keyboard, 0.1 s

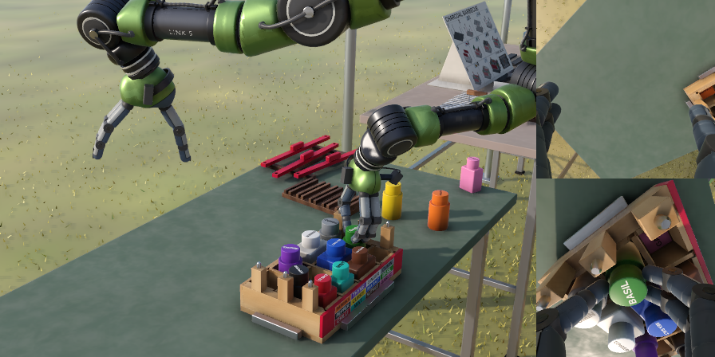R 166 658 1295, -12 99 -11, 41 -5 -91, 32, tips 0 -25 145, 12 25 146, -12 24 147. L -220 437 1170, -16 99 5, 97 15 19, 126, tips 0 75 145, 12 -74 147, -12 -74 147. Base. Camera 1529, 0 39 92, 100 1 0

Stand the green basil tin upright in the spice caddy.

R> r10 w4 e1 z12 thumb 0 -2 0 index 0 1 0 middle 0 2 0
